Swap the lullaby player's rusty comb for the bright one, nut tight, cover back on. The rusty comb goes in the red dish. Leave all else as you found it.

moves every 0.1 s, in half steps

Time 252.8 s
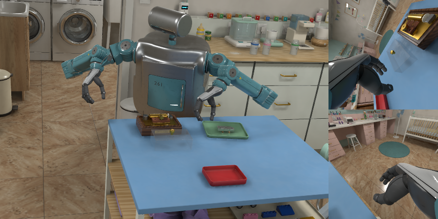C523 R444688706545583466419521446040t515519624i523575625m506575625e399682779 L565687674511591460592505538041t515481625i524425625m506425625e639676728

R617480484514492524500e559448359 L535502507479514484500
R619484487514492524500e555406378 L525500505483510488500
R622488488516490523500e567376388 L520500504487508491500
R626486488517492525500e588368398 L515502504492506493500
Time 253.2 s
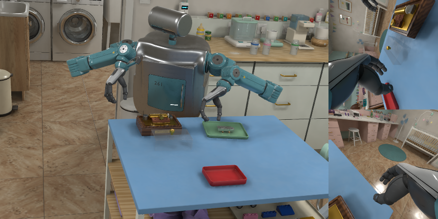C523 R470685703531593478419513443040t515519624i523575625m506575625e413665751 L571687675516583446596501529041t515481625i524425625m506425625e645672736

R629488489517492525500e614378410
R631486488515492526500e634382428
R632488487516490523500e646386452
R626490488516492523500e652398473
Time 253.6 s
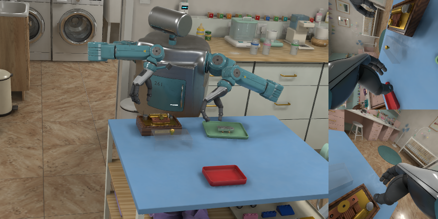C523 R497683700513599491421505439040t515519624i523575625m506575625e440639735 L572687675517582445596499528041t515481625i524425625m506425625e646671737

R614496490513492521500e643420491
R589508491510494515500e613462497
R555524495506494508500
R528536497502496504500
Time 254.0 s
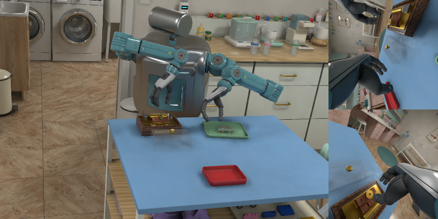C523 R515685699500600500423500436040t515519624i523575625m506575625e465630733 L572687675517582445596499528041t515481625i524425625m506425625e646671737

R511534499
R504522500500500500500
hold
hold
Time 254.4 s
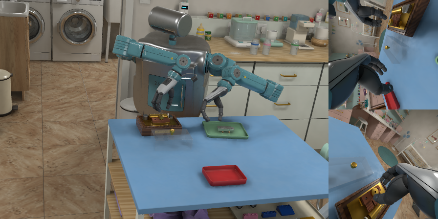C523 R517690699500600500423500436040t515519624i523575625m506575625e467632732 L572687675517582445596499528041t515481625i524425625m506425625e646671737

hold
hold
R500502500
hold
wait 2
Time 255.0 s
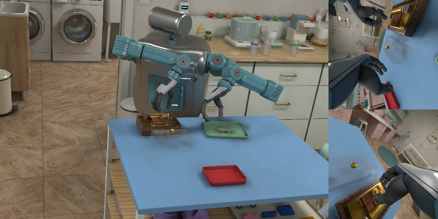C523 R517690699500600500423500436040t515519624i523575625m506575625e466633732 L572687675517582445596499528041t515481625i524425625m506425625e646671737

R498516501
R496534502t500510498i500496499m500496499
R496540500t500502500i500498500m500498500
R498534501t500507499i500497500m500497500
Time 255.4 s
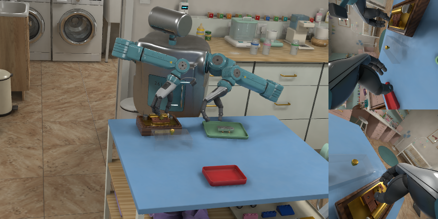C523 R516695699500600500423500436033t515524623i523572625m506572624e466636731 L572687675517582445596499528041t515481625i524425625m506425625e646671737

R498526501500498500500t501519496i499490499m500491498
R498520501t500501500i500499500m500499500
Rt500492502i501503501m500502501e498514496
R496508497t499490502i501505501
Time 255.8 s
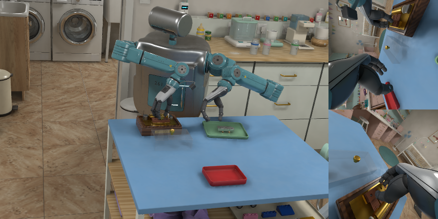C523 R516699699500600500424500435028t516526624i523570625m506570625e466638730 L572687675517582445596499528041t515481625i524425625m506425625e646671737

Rt499493501
Rt500498500
Rt500501500
hold
Rt500506500i500494500m500495500
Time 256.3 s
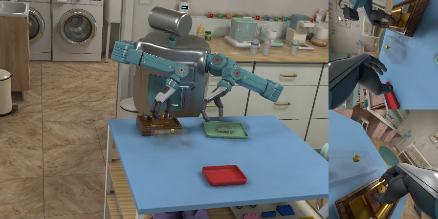C523 R516700699500600500424500435035t515522625i524571626m506571625e466639730 L572687675517582445596499528041t515481625i524425625m506425625e646671737

Rt500506500
Rt500506500i500494500m500495500
Rt500505500i500494500m500495500
Rt500499500i500494500m500495500
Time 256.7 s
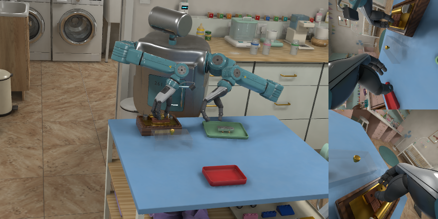C523 R516700699500600500424500435023t515527625i524564626m506565625e466639730 L572687675517582445596499528041t515481625i524425625m506425625e646671737

Ri500494500m500498500
Ri500494500m500501500
Rt501513497i499496498m500495498
Rt502523493i498492496m500490496
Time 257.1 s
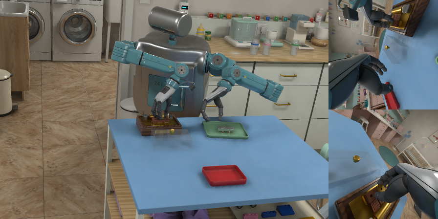C523 R516700699500600500424500435020t515526625i524559626m506564625e466639730 L572687675517582445596499528041t515481625i524425625m506425625e646671737

Rt502523493
R500498500500490500500t502520494i498492497
R500498500500472500500
R500500500500444500500t501520494e451510500
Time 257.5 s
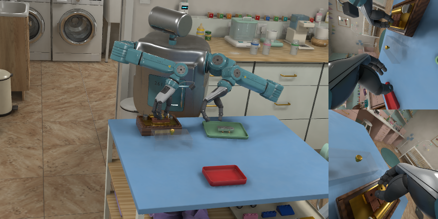C523 R516700699500600500430500429018t516529624i523560625m507563625e464639730 L572687675517582445596499528041t515481625i524425625m506425625e646671737

R500498500500416500500
R500498500502398499500t500522493i499490497m499489496
R500498500500390500500t500525491i498489496m499488495
R499500498500388500500t501528490i498488496e399514526
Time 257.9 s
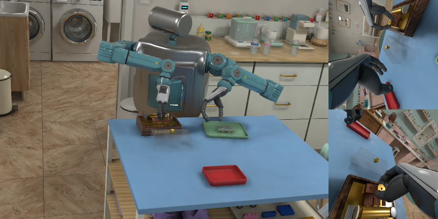C523 R516700699499600500492500400017t516528624i524559625m506562625e446641733 L572687675517582445596499528041t515481625i524425625m506425625e646671737

R499500498500390500500
R497500499500394500500t500528490e427516528
R498500496501402497500m500488495
R498500496501410497500
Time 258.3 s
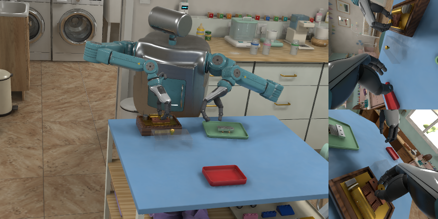C523 R517700700499600500564501424017t517529624i524559625m506562625e431644738 L572687675517582445596499528041t515481625i524425625m506425625e646671737

R498500496499414498500
R498500496500416500500
R499500494502412499500e518562487
R499500494502404499500
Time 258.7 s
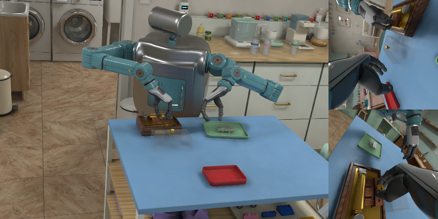C523 R516700700499600500597501477017t518529625i524559625m507562625e430653737 L572687675517582445596499528041t515481625i524425625m506425625e646671737

R500500496502396499500t498527489
R500500496500392500500e581518466
R500500496500390500500
R502500495500388500500t496526490
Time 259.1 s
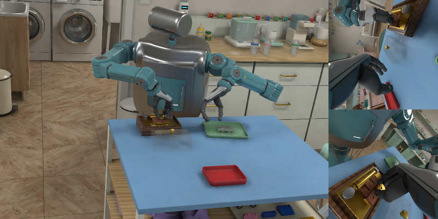C523 R516700700500600499585501552017t518530624i524560626m507563625e445659731 L572687675517582445596499528041t515481625i524425625m506425625e646671737

R503500496503388501500e624470480
R503500496501390502500e625458491
R504500498500406500500
R505498497500448500500t497525491i497487495m499486494
